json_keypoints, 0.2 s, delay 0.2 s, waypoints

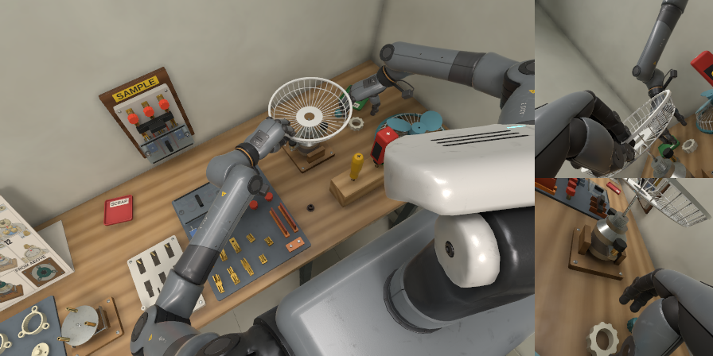R 570 -418 71, 0 0 -100, 54 84 0, 72, tips 17 2 124, 28 90 124, 6 91 124, -13 40 66. L 528 -123 209, 27 -62 -74, -21 71 -67, 0, tips 17 -42 123, 24 -54 124, 6 -51 124, -14 -43 57. Base. Camera 58 140 928, 47 -18 -87, -50 -86 -9
{"right": {"points": [569.5, -418.4, 191.0, 544.8, -457.0, 71.0, 594.4, -379.9, 71.0], "thumb": [16.6, 2.4, 123.6], "index": [27.6, 90.4, 124.4], "middle": [5.6, 90.7, 124.3], "ring": [-13.1, 40.3, 66.5]}, "left": {"points": [495.9, -48.5, 297.8, 525.6, -115.5, 202.2, 529.9, -129.7, 215.6], "thumb": [17.1, -42.3, 122.7], "index": [24.1, -53.6, 123.8], "middle": [5.6, -51.0, 124.4], "ring": [-13.6, -43.1, 56.6]}, "base": [0.0, 0.0, 0.000]}

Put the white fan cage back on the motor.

{"right": {"points": [566.8, -423.1, 174.1, 542.0, -461.9, 54.2, 591.3, -385.2, 53.9], "thumb": [16.7, 2.7, 123.2], "index": [27.5, 89.7, 124.9], "middle": [5.6, 91.0, 124.2], "ring": [-13.3, 40.4, 65.8]}, "left": {"points": [495.9, -47.5, 261.2, 525.9, -114.6, 165.8, 530.3, -129.2, 179.6], "thumb": [26.5, -88.3, 90.7], "index": [21.1, -21.8, 102.0], "middle": [6.6, -23.6, 103.0], "ring": [-13.5, -43.2, 56.7]}, "base": [0.0, 0.0, 0.001]}
